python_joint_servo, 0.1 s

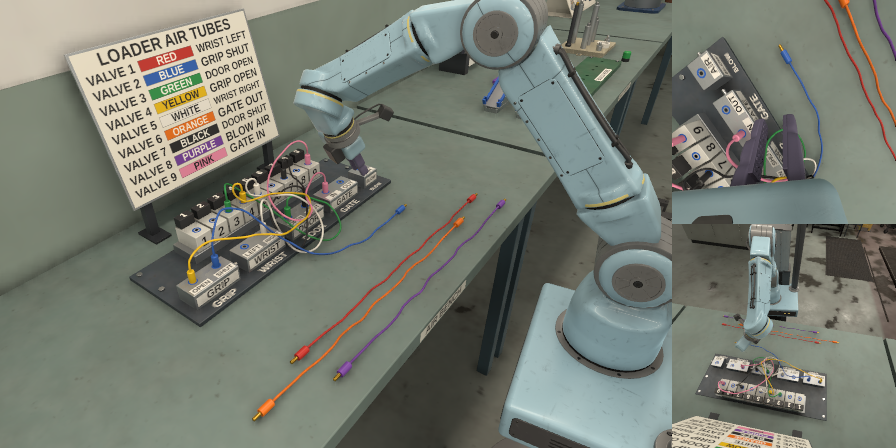R joints -2 33 -1 90 -49 86 -76, 566 -66 989, -21 -39 -90, -88 47 0, 19. Torso joints 469. Base. Camera 160 735 1472, 42 -71 -57, -87 -49 -3
arm.servo_j([-0.029, 0.571, -0.017, 1.564, -0.847, 1.504, -1.325])
arm.gripper.move(0.019)
torso.move(0.469)
base.move(0.000, 0.000, 0.000)

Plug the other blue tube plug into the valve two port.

arm.servo_j([-0.071, 0.562, -0.045, 1.670, -0.949, 1.443, -1.296])
